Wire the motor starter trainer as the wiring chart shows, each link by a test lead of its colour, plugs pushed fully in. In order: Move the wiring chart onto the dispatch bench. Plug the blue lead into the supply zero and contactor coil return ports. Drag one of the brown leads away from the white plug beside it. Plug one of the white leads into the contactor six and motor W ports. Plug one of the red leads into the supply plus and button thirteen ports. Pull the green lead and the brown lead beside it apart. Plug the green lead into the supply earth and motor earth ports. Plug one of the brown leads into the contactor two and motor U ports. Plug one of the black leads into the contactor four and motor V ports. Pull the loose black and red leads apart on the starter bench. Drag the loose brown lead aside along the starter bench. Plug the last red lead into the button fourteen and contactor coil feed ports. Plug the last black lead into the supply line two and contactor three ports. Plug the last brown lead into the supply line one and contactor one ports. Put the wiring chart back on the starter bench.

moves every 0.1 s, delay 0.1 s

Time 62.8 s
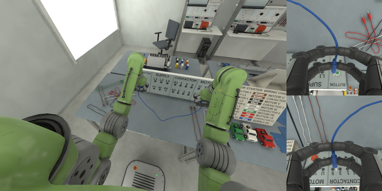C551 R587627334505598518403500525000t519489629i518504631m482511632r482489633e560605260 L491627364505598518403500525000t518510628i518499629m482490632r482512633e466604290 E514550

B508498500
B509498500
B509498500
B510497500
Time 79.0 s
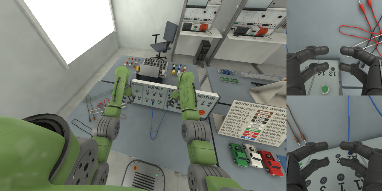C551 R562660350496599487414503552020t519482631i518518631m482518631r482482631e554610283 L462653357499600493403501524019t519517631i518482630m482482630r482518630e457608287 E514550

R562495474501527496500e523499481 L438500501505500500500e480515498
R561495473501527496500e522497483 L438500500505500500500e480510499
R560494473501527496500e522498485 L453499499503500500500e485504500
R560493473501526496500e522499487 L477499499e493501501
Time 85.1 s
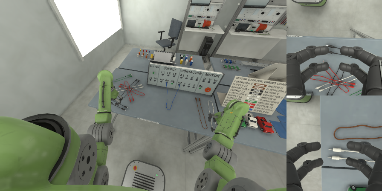C551 R631682321500600500517500599046t519469631i518530631m482531631r482469631e580627263 L442655355500600500403500524019t519517631i518482630m482482630r482518630e449615282 E514550

L499500499
R500499499
hold
hold
R491514501501500507500t500502500i500497500m500497500r500503500
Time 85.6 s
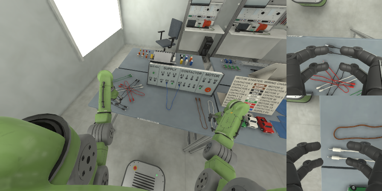C551 R631682321500600500517500599046t519469631i518530631m482531631r482469631e580627263 L442655355500600499403500524019t519517631i518482630m482482630r482518630e449615282 E514550

R482529503502500515500t500507500i500494500m500495500r500509500
R479537503502500517500t500510500m500495500r500505500
R483534502503500514500t500505500i500494500m500495500r500505500
R490529500502500508500t500502500i500495500m500495500r500504500
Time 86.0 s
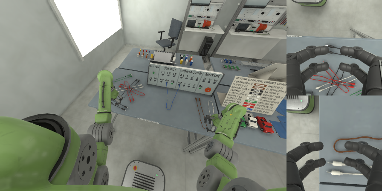C551 R625692323484599502517501599035t519475631i518526631m482527631r482475631e583628265 L442655355500600500403500524019t519517631i518482630m482482630r482518630e449615282 E514550

R495522499m500495500
R498515499t500502500
R499510499t500499499i500498499m500498499r500502499
R499505499t500503498i500493497m500494497r500507497
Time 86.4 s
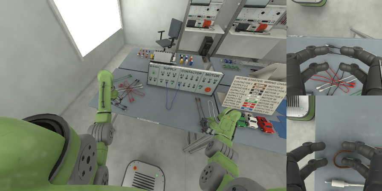C551 R622702323477597503516501599028t519478631i518521631m482521631r482479631e584629265 L442655355500600500403500524019t519517631i518482630m482482630r482518630e449615282 E514550

Rt500500499i500498499m500499500r500501500
Rt500504499i500495498m500495499r500505499
Rt500501501i500503501m500503502r500496502
Rt500502501i500499501m500500502r500500502
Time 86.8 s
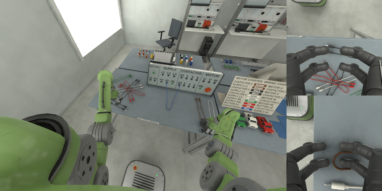C551 R623703323477597504516500599022t519479629i518517629m482517628r482483629e585629265 L442655355500600500403500524019t519517631i518482630m482482630r482518630e449615282 E514550

Rt500504501i500497501m500498502r500502502
Rt500505501i500496501
Rt500505500i500496500m500497501r500503501
Rt500504500i500495500m500496501r500504501
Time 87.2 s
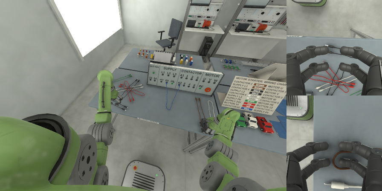C551 R623703323477597504516500599015t519484631i518515630m482515629r482485629e585629265 L442655355500600500403500524019t519517631i518482630m482482630r482518630e449615282 E514550

Rt500504500
Rt500499500i500499500m500501501r500500501
Rt500502498i500496498m500497499r500503499
Rt500506496i500491495m500492496r500508496
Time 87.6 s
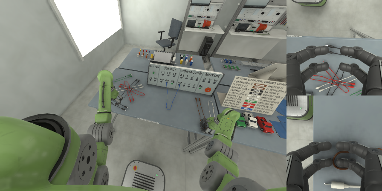C551 R623703323477597504516500599007t519488631i518511630m482512629r482488630e584629265 L442655355500600500403500524019t519517631i518482630m482482630r482518630e449615282 E514550

Rt500509495i500487492m500487493r500513493
Rt500507496i500489494m500489494r500511494
Rt500498503i500506504m500503504r500497504
Rt500497503r500496504
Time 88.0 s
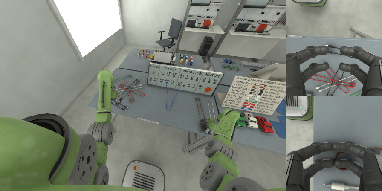C551 R623703323477597503516500599000t519492627i518504627m482508627r482493627e584629265 L442655355500600499403500524019t519517631i518482630m482482630r482518630e449615282 E514550

Rm500504504r500496504
Rm500504504r500496504
Rm500504503r500496503
Rm500505503r500495503
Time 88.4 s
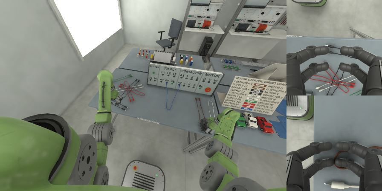C551 R623703323477597504516500599004t519490630i518510631m482509630r482491630e585629266 L442655355500600500403500524019t519517631i518482630m482482630r482518630e449615282 E514550

hold
Rm500505503
Rt500503500i500497500m500499502r500501502
R499501498t500505500i500495500m500496501r500504501
R500499498500500500500i500495500m500495500r500505500
R499496499t499500500i500499499m500499499r500501499
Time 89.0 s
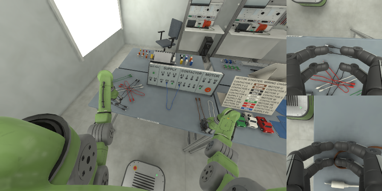C551 R623702323478597504516500599000t519493630i518507631m482507631r482493631e585629265 L442655355500600500403500524019t519517631i518482630m482482630r482518630e449615282 E514550

R498490499500500501500t500503498i500495497m500495497r500505497
R499479499t500506496i500490494m500490494r500510494
R499468497t500509494i500486491m500485491r500515491
R499455492502500497500m500485490
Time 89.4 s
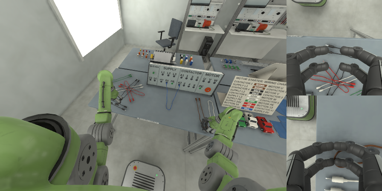C551 R622696323477597504517500599000t518494630i518505630m482507631r482493631e584629264 L442655355500600499403500524019t519517631i518482630m482482630r482518630e449615282 E514550

R498445488503500493500m500485490r500515490
R497440486504500492500
R496439488504500492500
R493440493504500493500
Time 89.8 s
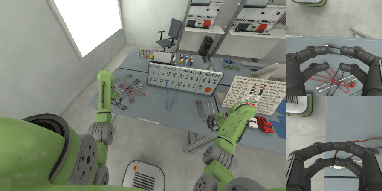C551 R622674319487599509517493598000t518494630i518505630m482507631r482493631e579628259 L442655355500600499403500524019t519517631i518482630m482482630r482518630e449615282 E514550

R491440500505500494500
R487441507507500496500
R484443513507500498500
R483444517508500499500
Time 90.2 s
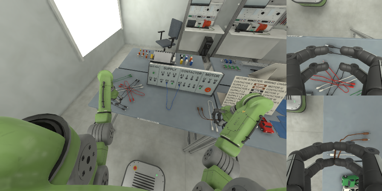C551 R618650320495598519516482597000t518494630i518505630m482507631r482493631e574622256 L442655355500600499403500524019t519517631i518482630m482482630r482518630e449615282 E514550

R482444519508500498500
R481445519508500498500
R481447518508499498500
R480452517508493496500
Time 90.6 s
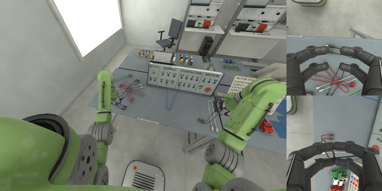C551 R611627328498595530515471594000t518494630i518505630m482507631r482493631e573612259 L442655355500600499403500524019t519517631i518482630m482482630r482518630e449615282 E514550

R479461515507484492500
R483481509503469486500
R489499502499457481500
R492510498496457482500
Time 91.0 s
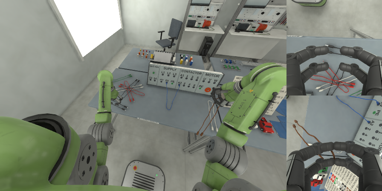C551 R603614334502593536480465592000t518494630i518505630m482507631r482493631e571605261 L442655355500600499403500524019t519517631i518482630m482482630r482518630e449615282 E514550

R494511498496463484500
R495511498496468487500
R494511497496469488500e495506499
R494511497496470488500e495508500 Le500500501
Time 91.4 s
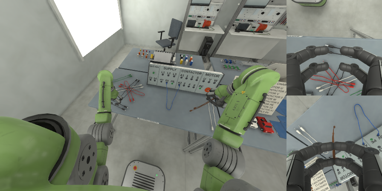C551 R601619333504595532430480568000t518494630i518505630m482507631r482493631e567605259 L442655355500600499403500524019t519517631i518482630m482482630r482518630e449615282 E514550

R493512498496470488500e495508500 Le500498501
R491513499495472490500e494504498
R487517500494475492500e492505498
R475526503493484496500
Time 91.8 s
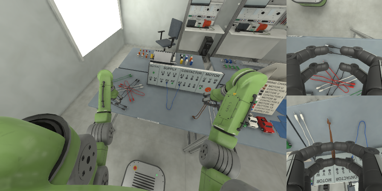C551 R598624333507596528406497534000t518494630i518505630m482507631r482493631e565607258 L442655355500600499403500524019t519517631i518482630m482482630r482518630e449614282 E514550

R464536506492494500500
R457540509492500502500
R456540510492501503500
R456540510491500503500e487510509
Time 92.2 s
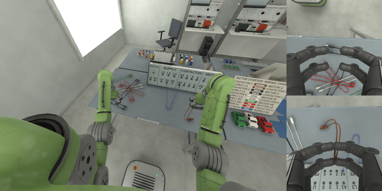C551 R583639336505598518403501525000t518494630i518505630m482507631r482493631e559612259 L442655355500600499403500524019t519517631i518482630m482482630r482518630e449614282 E514550

R457540510491500502500
R457540510492500503500
R458540509492500503500
R462539508493500503500
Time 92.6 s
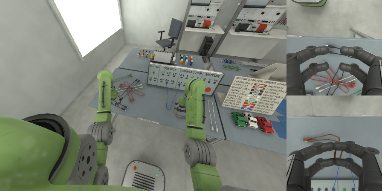C551 R565657340502600504403501525000t518494630i518505630m482507631r482493631e554617264 L442655355500600500403500524019t519517631i518482630m482482630r482518630e449614282 E514550

R466537507494500502500
R469536507494501502500
R470536507494500502500
R471537507494500503500
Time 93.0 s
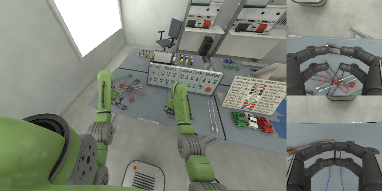C551 R550673344499600493403501525000t518494630i518505630m482507631r482493631e549622270 L442655355500600500403500524019t519517631i518482630m482482630r482518630e450614282 E514550

R471537506494500503500
R471537506494501503500
R472537507495501502500
R472537507495500502500
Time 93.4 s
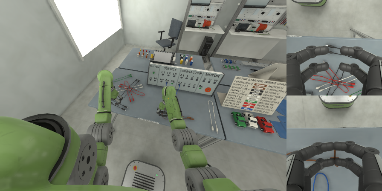C551 R538689346497598482403501525000t518494630i518505630m482507631r482493631e545624279 L442655355500600500403500524019t519517631i518482630m482482630r482518630e450614281 E514550

R473535507495500502500
R483522504
hold
hold
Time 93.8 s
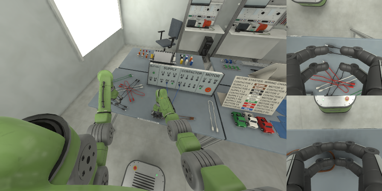C551 R529701348495597476403502525000t518494630i518505630m482507631r482493631e541620288 L442655355500600499403500524019t519517631i518482630m482482630r482518630e450614281 E514550

hold
R501499498
R500499499500500501500
hold
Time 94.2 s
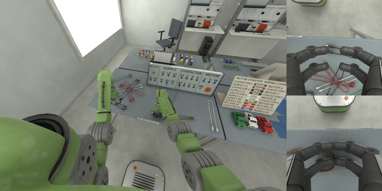C551 R528701349495597477403501525000t518494630i518505630m482507631r482493631e541621288 L442655355500600500403500525019t519517631i518482630m482482630r482518630e449614282 E514550

hold
hold
hold
R501499498t500506496i500490493m500488492r500512492 L511498498501484500500t500506500i500494500m500494500r500506500
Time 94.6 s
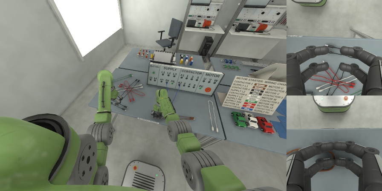C551 R528701349494597476403500525000t518494630i518505630m482507631r482493631e541621288 L442655355500600499403500524019t519517631i518482630m482482630r482518630e450614281 E514550

Rt500496500i500501497m500499496r500500496 L521498498501468500500t500512501i500488500m500489500r500511500e506497498
Rt500486502i500514500m500513499r500487499 L526498497500461500500t500515503i500484504m500484504r500516504e507498499
R501498499t500482501i500519501m500517500r500483500 L526498497500461500500t500514507i500483511m500483511r500517511e507499501
R501488499t500487501i500516502m500516502r500484502e500499502 L525497498500461500500t500512511i500489511m500489511r500511511e507500501
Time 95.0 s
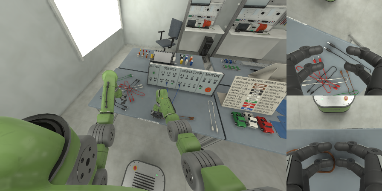C551 R529701349494597477403500525011t518485631i518512629m482513629r482487629e541621289 L450655355500600500402500481046t519531633i518469633m482469633r482531633e452613280 E514550

R501478498m500508501r500492501e501498497 L525497498500461500500t500507509i500492508m500492508r500508508e507501502
R502472498e501499498 L525497497500461499500e507500502
R503472498500498500500e501499500 L525498497500461499500t500502502e507498501
R504475498502486503500 L525498497500461500500t500500501
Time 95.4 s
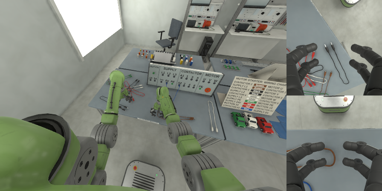C551 R529693349494597477403500524032t518476631i518524630m482524631r482476630e541622287 L461655354500600500427500432066t519540644i518458644m482458643r482542644e455614280 E514550

R505479498503473506500e501500498 L525497498500461500500t500500499e507500503
R507482498504465507500e501500500 L525498497501461500500t500499499e507503503
R508482498504462507500e501500500 L525498498501461499500t500501500e507501503
R509483498505461507500e502500499 L525498497500460499500e507496503
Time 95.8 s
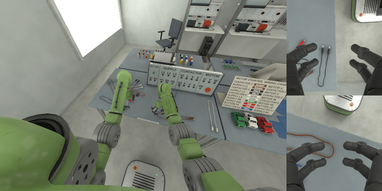C551 R531684348495598480401492485033t518476631i518524630m482524631r482476630e542622284 L471654354499600500475500403067t519540643i518458644m482458643r482542644e457613281 E514550

R509484498505461507500 L525498497500460499500
R509483498504461506500e502498498 L525498497500461500500e508499504
R509483497504461505500e501500500 L525497498500461500500e509500505
R509484498504461505500e501502499 L524497498501461500500e509499505
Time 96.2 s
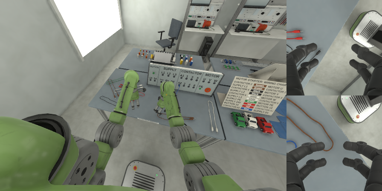C551 R535677348496599484426486434033t518476631i518524630m482524631r482476630e543623282 L481653353500600500532500405068t519542644i518458644m482458643r482542644e461612281 E514550

R509483498504460505500e502501500 L524497498501461500500e509496504
R509484497504461505500e502502500 L525499497500461499500e509498504
R508484498504463504500e502502500 L523498497500463499500e509496505
R505490498502476502500 L514498498500477499500
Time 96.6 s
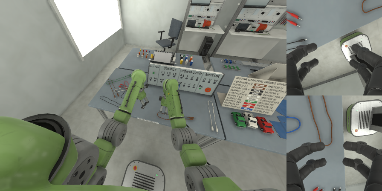C551 R538670348497599489474488404033t518476631i518524630m482524631r482476630e545624280 L492652353500600500578500437068t519542644i518458644m482458643r482542644e464610283 E514550

L505498499501491500500
hold
R499499499500500500500
R500498499500497500500 L502499498500498499500
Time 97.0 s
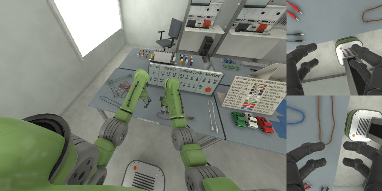C551 R539669348497599489488489401033t518476631i518524630m482524631r482476630e545624279 L494652353499600501586501449068t519542644i518458644m482458643r482542644e466609283 E514550

R503493499502484501500 L510499497500485499500
R506487498503470502500 L517498497500474499500
R508483497504463503500 L514498497500479500500
R509483498504461503500
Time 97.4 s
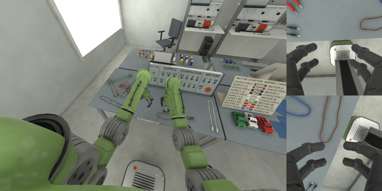C551 R541665348498600491517492402033t518476631i518524630m482524631r482476630e545622278 L498652352500600500596500471068t519542644i518458644m482458643r482542644e467607283 E514550

R509483498504461502500
R508483498503460501500
R508483498503460501500
R508484498503461501500
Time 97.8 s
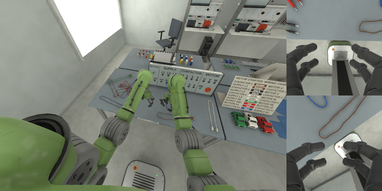C551 R544658348499600496568498427033t518476631i518524630m482524631r482476630e546617276 L499652352500600500597500474068t519542644i518458644m482458643r482542644e467607284 E514550

R508484498503461500500 L500499499
R508484498503463500500
R505489498502476500500
hold
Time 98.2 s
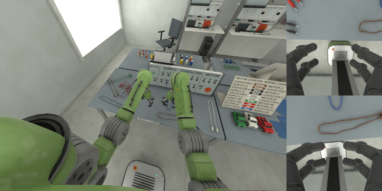C551 R548652348499600500596501472033t518476631i518524630m482524631r482476630e548612273 L499652352500600500597500474068t519542644i518458644m482458643r482542644e467607284 E514550

Re499490501
Re499490501
hold
R500500499
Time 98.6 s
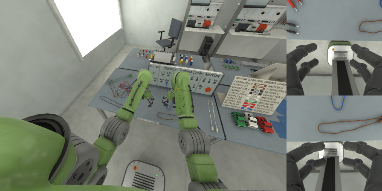C551 R548652347500600500597500475033t518476631i518524630m482524631r482476630e548609273 L499652352500600500597500474068t519542644i518458644m482458643r482542644e467607284 E514550

hold
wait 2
B500499500
B500494500
B500487500
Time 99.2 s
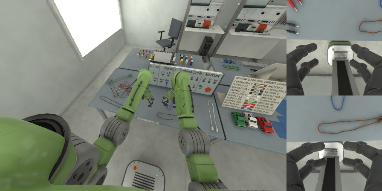C551 R548652348500600500597500475033t518476631i518524630m482524631r482476630e548609273 L499652352500600500596500474068t519542644i518458644m482458643r482542644e467607284 E514550

R502499498 B501480500
B501474499
B501468499
B501462499
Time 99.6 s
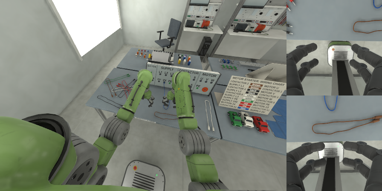C551 R549652347500600500597500474033t518476631i518524630m482524631r482476630e548609273 L500652352501600500596500474068t519542644i518458644m482458643r482542644e467607284 E514550

B502457499
B502451499
B502447499
B502443499
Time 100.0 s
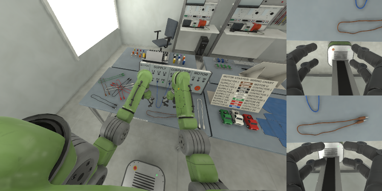C551 R548652347500600500597500474033t518476631i518524630m482524631r482476630e546609273 L499652352501600500596500474068t519542644i518458644m482458643r482542644e465607284 E514550

B502439498
B502436498
B502434498
B503432498
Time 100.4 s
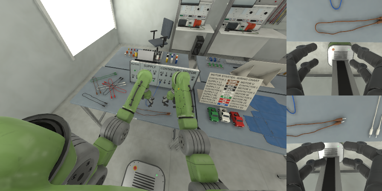C551 R548652348500600500597500474033t518476631i518524630m482524631r482476630e545609273 L499652352500600500596500474068t519542644i518458644m482458643r482542644e464607284 E514550

B503431499
B502431499
B502432498
B502432498
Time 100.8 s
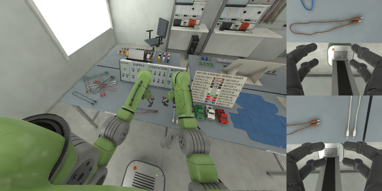C551 R548652347499600500597501474033t518476631i518524630m482524631r482476630e544609273 L499652352500600500597500474068t519542644i518458644m482458643r482542644e463607284 E514550

B503434499
B502436499
B502440498
B502444498
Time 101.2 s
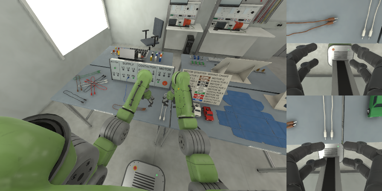C551 R548652348499600500597501474033t518476631i518524630m482524631r482476630e544609273 L499652352500600500596500474068t519542644i518458644m482458643r482542644e463607284 E514550

B502447499
B502452499
B502458499
B501464499
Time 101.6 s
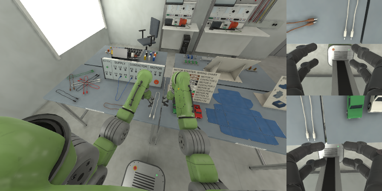C551 R547652348499600500597501474033t518476631i518524630m482524631r482476630e545609273 L499652352500600500597500474068t519542644i518458644m482458643r482542644e464607284 E514550

B501469499
B501475499
B501482500
B500489500
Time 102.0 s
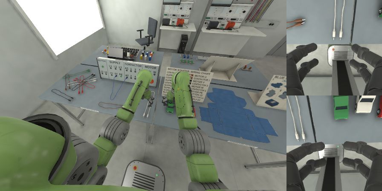C551 R547652348499600500597501475033t518476631i518524630m482524631r482476630e546609273 L498652352500600500597500474068t519542644i518458644m482458643r482542644e465607284 E514550

B500495500
hold
hold
hold
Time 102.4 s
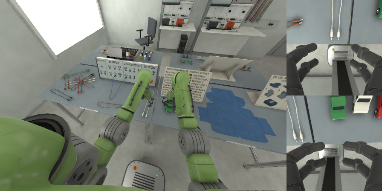C551 R548652348499600500597501475033t518476631i518524630m482524631r482476630e548609273 L499652352500600500597500474068t519542644i518458644m482458643r482542644e467607284 E514550

hold
hold
R497519501500499500500t500498499i500502500m500502500r500498500 L497520500500499500500
R492539503t500493499i500507500m500507500r500493500 L493542501500498500500
